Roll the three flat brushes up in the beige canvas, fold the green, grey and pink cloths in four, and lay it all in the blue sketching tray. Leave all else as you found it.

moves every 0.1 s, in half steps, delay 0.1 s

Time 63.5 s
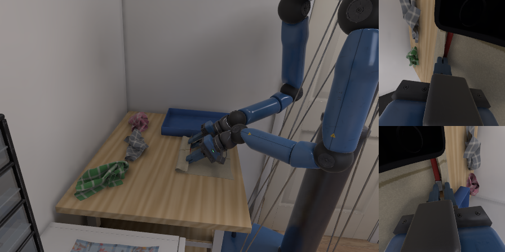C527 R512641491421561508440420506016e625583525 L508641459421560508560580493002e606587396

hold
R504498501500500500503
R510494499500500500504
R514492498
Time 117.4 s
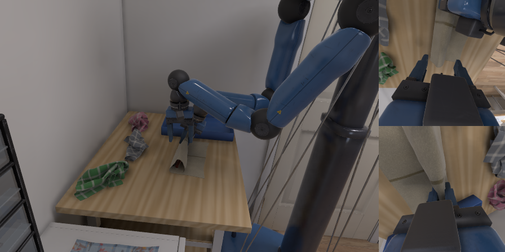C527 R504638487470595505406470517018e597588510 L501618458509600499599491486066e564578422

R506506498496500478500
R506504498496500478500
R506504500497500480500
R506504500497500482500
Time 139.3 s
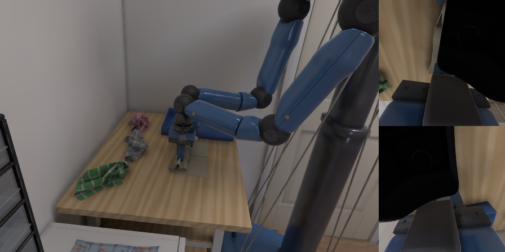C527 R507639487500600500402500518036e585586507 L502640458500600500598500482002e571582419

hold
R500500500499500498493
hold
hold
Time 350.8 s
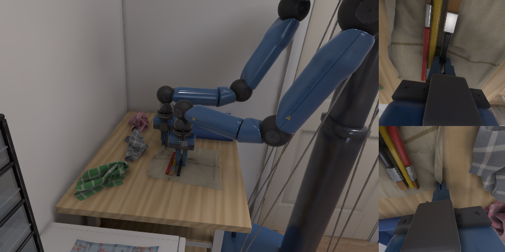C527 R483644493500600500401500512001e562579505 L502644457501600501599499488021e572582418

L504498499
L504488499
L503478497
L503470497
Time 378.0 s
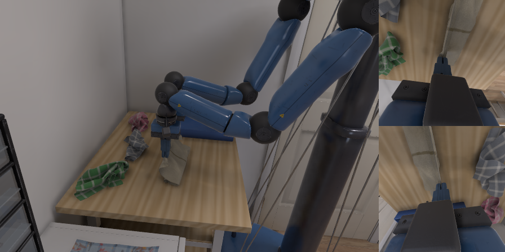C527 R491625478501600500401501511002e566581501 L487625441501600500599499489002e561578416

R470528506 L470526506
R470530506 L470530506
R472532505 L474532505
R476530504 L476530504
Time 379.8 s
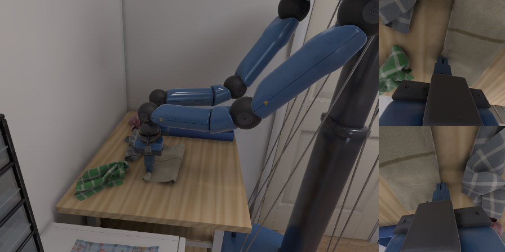C527 R477644481500600500401500511002e554574499 L473643443500600500599500489002e547569420

R499500502500500500508 L498500501500500500508
R497500503 L498500501
R496500501 L498500501500500500504
L498500499
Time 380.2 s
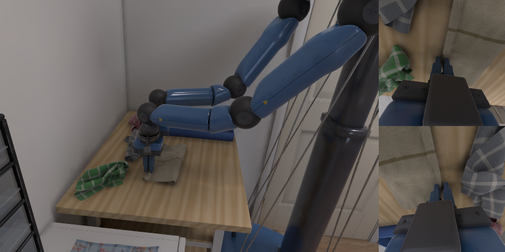C527 R477644481500600500401500511012e553574499 L472643443501600500599499489009e547569420

R498502501500500500504 L498502499
R498506501 L498504501
R498506501 L498506501
R498506501 L498506501
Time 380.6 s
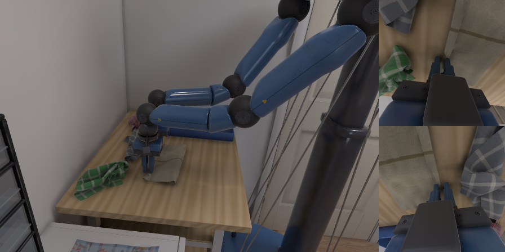C527 R476644481501600500401500511013e552573499 L472644443501600500599499489013e546568420

R496504501 L496504501
R494504502 L492502500
R490504503 L486502502
R484504502 L480502503
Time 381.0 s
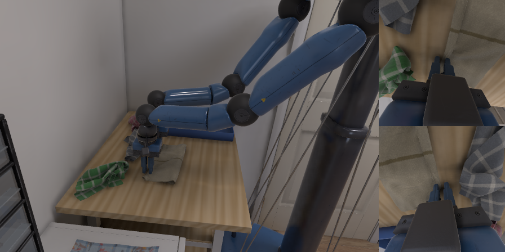C527 R475645481500600500401500511013e551573499 L471645443501600500599499489013e544567420

R482504503 L478502502
R482504503 L478502502
R484504502 L480500503
R488504503 L486500502
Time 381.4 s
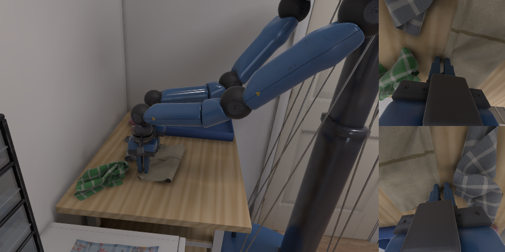C527 R472645481501600500401501511013e548570499 L467645443501600500599499489013e539562421

R494498502 L492496500
R498486501 L494484502
R498472501 L498472501
R500464500 L502464499
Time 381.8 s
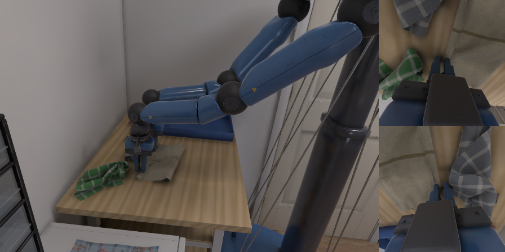C527 R470644482501600500401501511013e546569499 L464643444501600500599499489013e537560422

R505466497500500500509 L505464495500500500504
R511476493 L507470488
R520482489500500500518 L510476477500500500508
R528484482 L517478462
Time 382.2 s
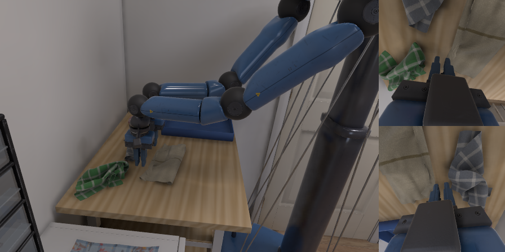C527 R471637481500600500401500511013e548571499 L465636442500600500599500489013e540563420

R537486474500500500527 L520478451500500500505
R543488468 L525480444
R545492467500500500511 L528482443500500500504
R541494468 L529484445
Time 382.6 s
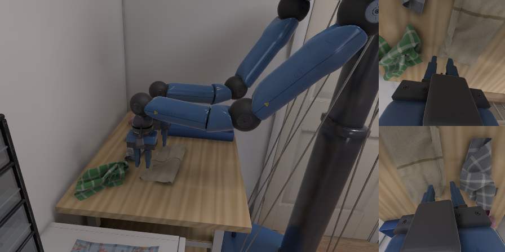C527 R479634476500600500401500511040e555575498 L469631433500600500599500489026e547570415

R539498467500500500507 L529484447
R541504460 L533486446
R540508456499500498508 L537486445
R540510454 L539486444
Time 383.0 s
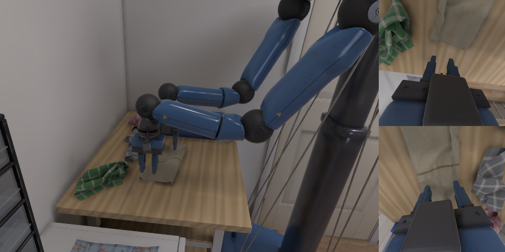C527 R488634468500600500401500511057e563578496 L476628420500600500599500490030e555576409

R536510457500500500507 L535488452
R529510468 L528492464
R515506479 L517496479
L506498492
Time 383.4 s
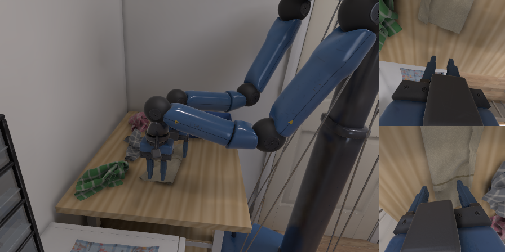C527 R496636459500600501401500511072e567580494 L484625410500600501599500490030e562580405

hold
R501500502
hold
R500502500500502500500
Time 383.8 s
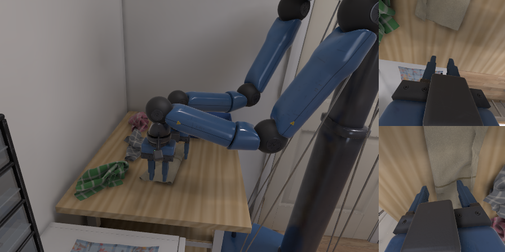C527 R496636458500600500401500511072e567580494 L484625409500600500599500489030e563580405

R498508499500508500500
R496516499500510500500
R496518499500510500500
R496518501
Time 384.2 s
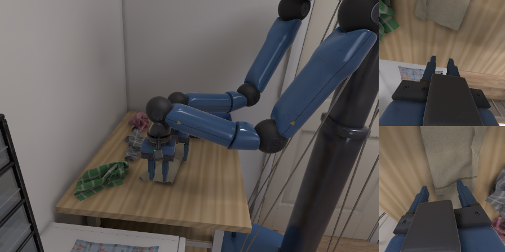C527 R496638458500600500401500516072e567580494 L485625409500600500599500490030e563580405

R498518501500502500500
R500518500
R502516499
R502514499
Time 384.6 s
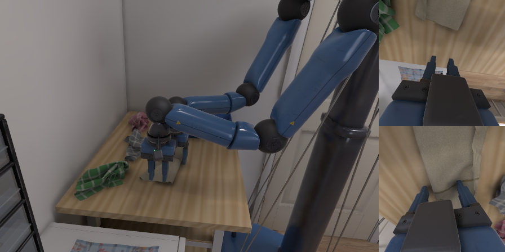C527 R495642458501600500402501519072e566580494 L484625409500600500599500489030e563580405

R500510500
R500504500
hold
R500500500500500500497
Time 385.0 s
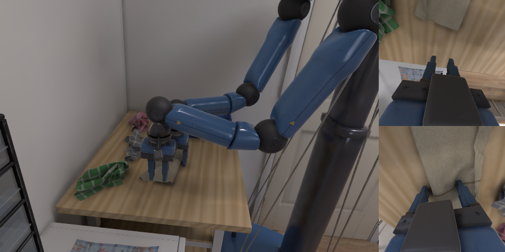C527 R495645458501600500402500519072e566580494 L484625409500600500599500489030e563580405

hold
R500500500500500500496
R500500500500500500497
hold
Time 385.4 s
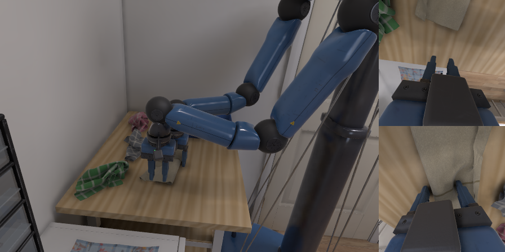C527 R495645458500600500402500519068e566580494 L485625409500600500599500489030e563580405

R502500499500500500497
hold
R500500500500500500497
hold
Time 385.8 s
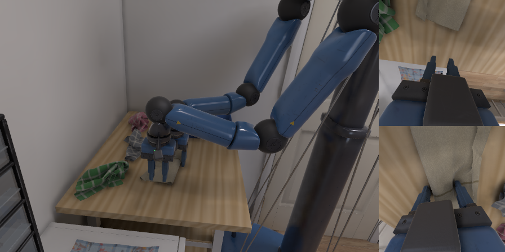C527 R495645458500600500402500519063e566580494 L484625409500600500599500489030e563580405

R500500500500500500497
hold
R502500499500500500497
hold
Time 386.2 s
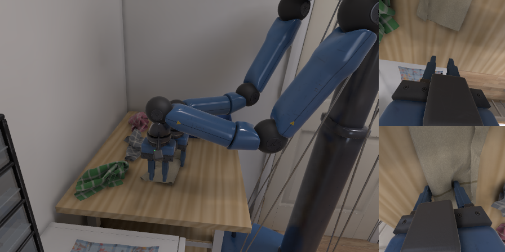C527 R495645458500600500402500519057e566580494 L485625409500600500599500489030e563580405

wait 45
R500500500500500500497
R500500500500500500496
R500500500500500500508
R500500500500500500497
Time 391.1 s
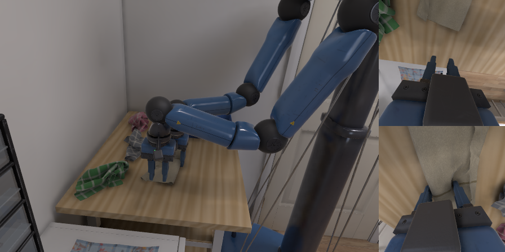C527 R495645458500600500402500519052e566580494 L485625409500600500599500489030e563580405

hold
hold
hold
R501500502500500500497
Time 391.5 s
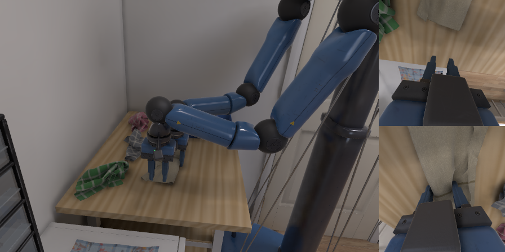C527 R495645458500600500402500519049e566580494 L485625409500600500599500490030e563580405

hold
hold
R500500500500500500497
hold
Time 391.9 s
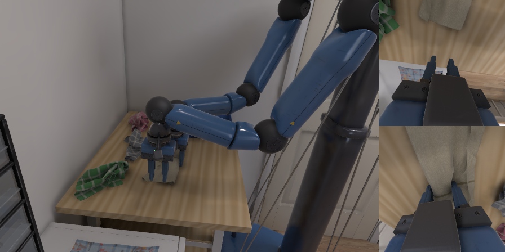C527 R495645458500600500402500519046e566580494 L485625409500600500599500490030e563580405

hold
R502502499499500498497
hold
hold
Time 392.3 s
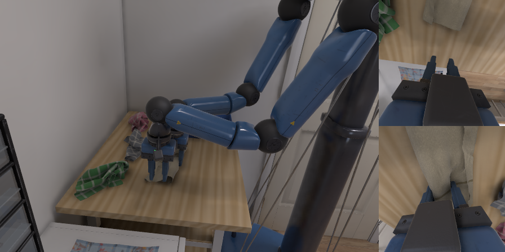C527 R495644458500600500402500519043e566580494 L485625409500600500599500489030e563580405

hold
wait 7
R502498499
R502492499
R502486499500500500497
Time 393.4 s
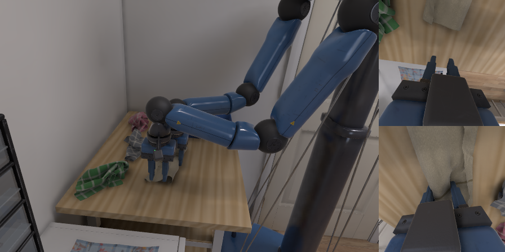C527 R495644458500600500402500519042e566580494 L485625409500600500599500490030e563580405

R502480501
R506472500501500502500
R509466502
R515462502501500504497
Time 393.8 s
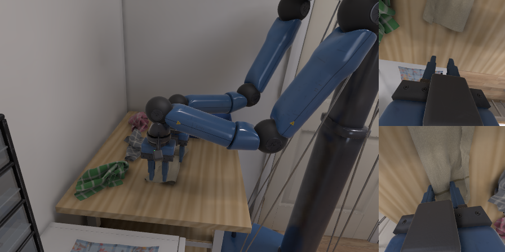C527 R496639458499600500402499519040e567580494 L484625409500600500599500489030e563580405

R520460505502500506500
R522464507502500508497
R524470506502498508500
R524478506502498506497
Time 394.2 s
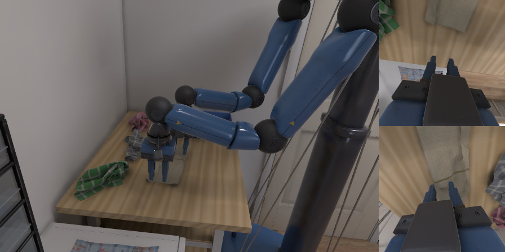C527 R500631459494600501402494519034e573582496 L484625409500600500599500489030e563580405

R516490504
R504498501500500500497
hold
R500500500500500500497
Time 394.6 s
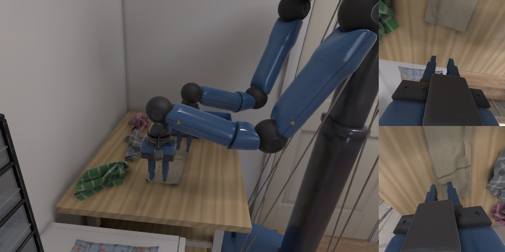C527 R503629460493600501402492518028e576584497 L485625409500600500599500489030e563580405

hold
R500500500
R489502499499500498500
R477508498498500494493
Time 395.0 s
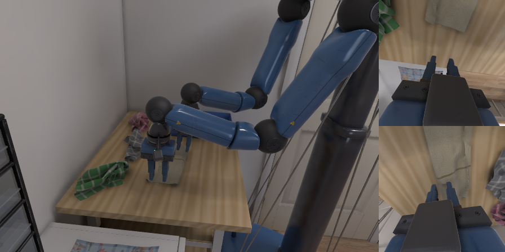C527 R503629460493600502402493518025e576584497 L485625409500600500599500489030e563580405

R466514497498500492500
R458518497498500492494
R456520497498500494500
R460522498499500496500
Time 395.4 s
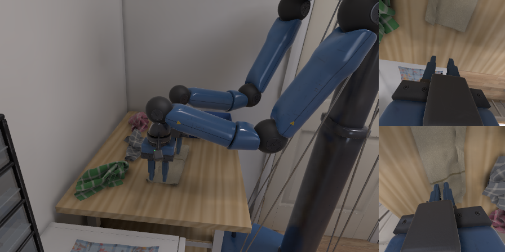C527 R495632459499600500402498518012e568581495 L484625409500600500599500490030e563580405

R465524499
R466528503
R472530503500500500500
R480528501
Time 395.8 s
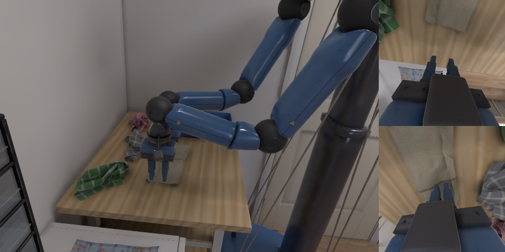C527 R487638459500600500402500518012e560576492 L485625409500600500599500489030e563580405

R488524501
R496518501
R500514500
R500512500
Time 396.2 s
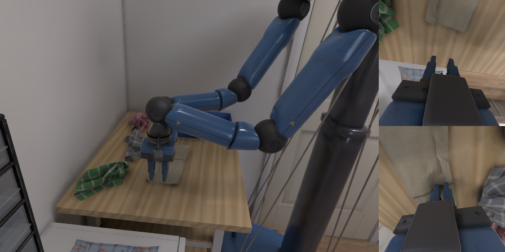C527 R484643459500600500402500518012e557575492 L484625409500600500599500489030e563580405

R500508500
R500504500
R500504500
R498502501
R494502502
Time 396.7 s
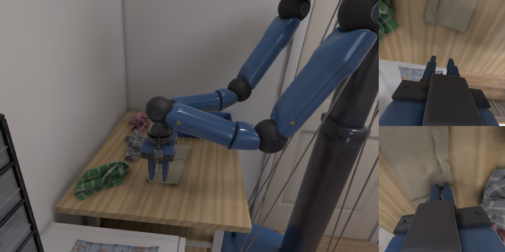C527 R484645459500600500402500518011e557574491 L485625409500600500599500489030e563580405

R488502503
R486502504
R485502504
R485502504
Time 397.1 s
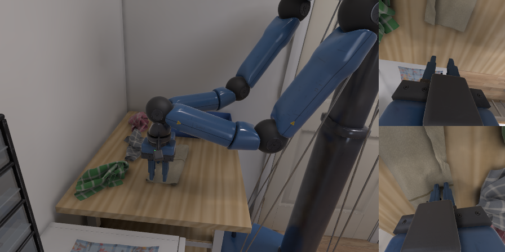C527 R482645460500600500402500518011e555573491 L485625409500600500599500489030e563580405

R484502502
R484502502
R485502504
R485502504
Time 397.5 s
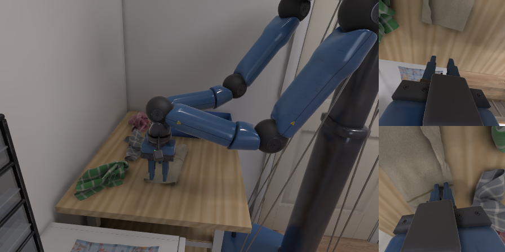C527 R478645460500600500402500518011e551571490 L485625409500600500599500490030e563580405

R486502504
R490502503
R494502502
R498492501
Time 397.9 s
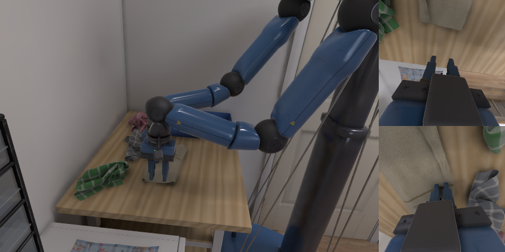C527 R476645461500600500402500518011e548569490 L485625409500600500599500489030e563580405

R502476499
R504466499
R508462498500500500521
R520470497
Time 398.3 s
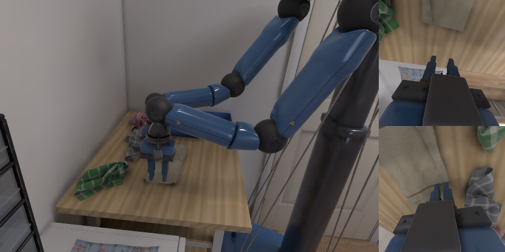C527 R476640461500600500402500518012e549569490 L484625409500600500599500489030e563580405

R536482495500500500540
R556492492500500500540
R568494490500500500540
R562496492499500498540
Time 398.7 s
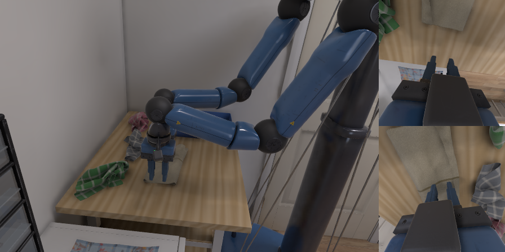C527 R485636459500600500402500518033e557575492 L484625409500600500599500489030e563580405

R548496494499500498534
R528498495
hold
hold
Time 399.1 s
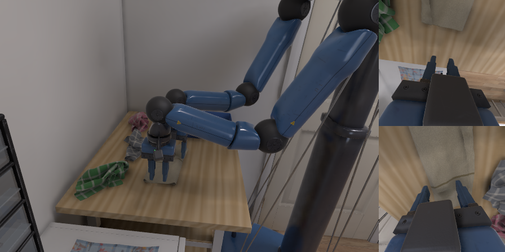C527 R494635458500600500402500518073e566579494 L485625409500600500599500489030e563580405

hold
hold
hold
R508506498
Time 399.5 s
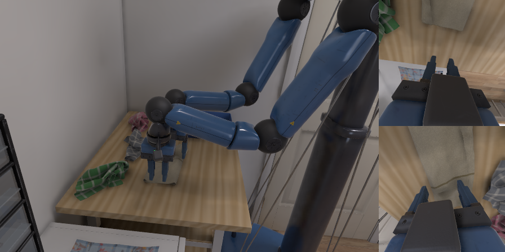C527 R494635458500600500402500518074e566579494 L484625409500600500599500489030e563580405

R514514496500498500503
R515520494
R513522495500498500500
R509522496
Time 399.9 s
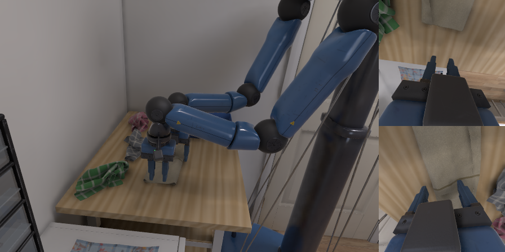C527 R497639457500600500401500517074e567580494 L485625409500600500599500489030e563580405

R504520499500498500503
R500518500
R501516502
R500512500
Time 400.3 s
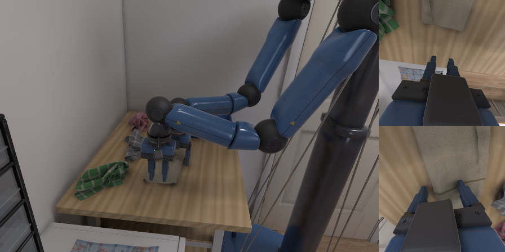C527 R497643457501600500401501516077e568580494 L485625409500600500599500489030e563580405

R500508500
hold
hold
R500500500500500500495
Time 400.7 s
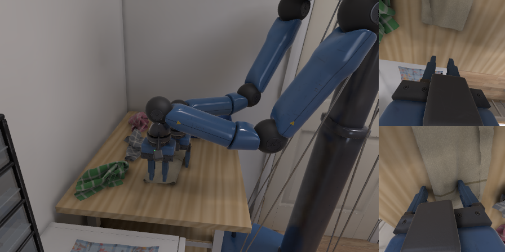C527 R497645457500600500401500516077e568580494 L485625409500600500599500489030e563580405

hold
R500500500500500500495
hold
R500500500500500500494
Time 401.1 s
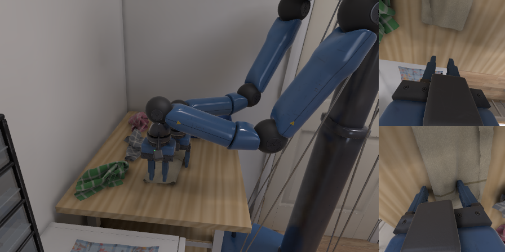C527 R497645457500600500401500516072e568580494 L485625409500600500599500489030e563580405

hold
hold
R502500499500500500495
hold
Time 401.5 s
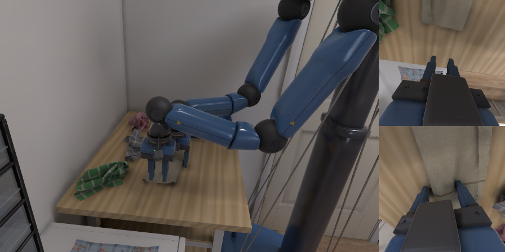C527 R497645457500600500401500516064e568580494 L485625409500600500599500489030e563580405

hold
R501500502500500500495
hold
R500500500500500500495
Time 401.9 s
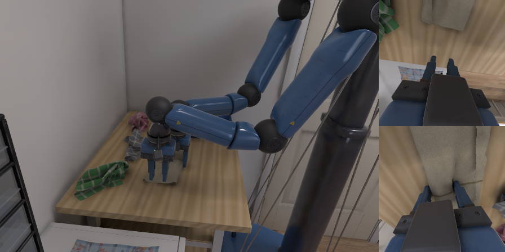C527 R497645457500600500401500516059e568580494 L485625409500600500599500489030e563580405

hold
R500498500500500500495
hold
hold
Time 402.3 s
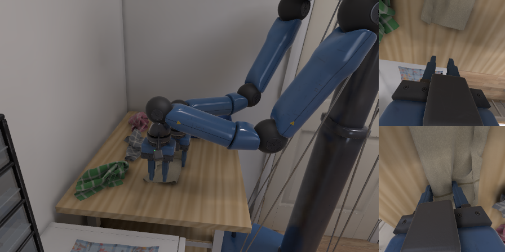C527 R497644457500600500401500516049e568580494 L485625409500600500599500489030e563580405

R500500500500500500495
hold
hold
hold
